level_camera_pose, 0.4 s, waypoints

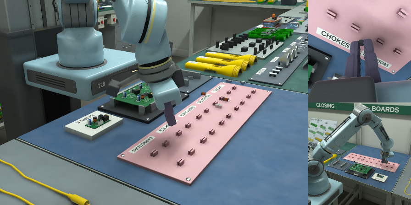R 31 274 589, 26 97 4, 15 0 -99, 6. Base. Camera 319, 0 38 92, 100 0 0
R508568397526597504515500401006 B500500500

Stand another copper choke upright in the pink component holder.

R510569398542584535564500423000 B500501500
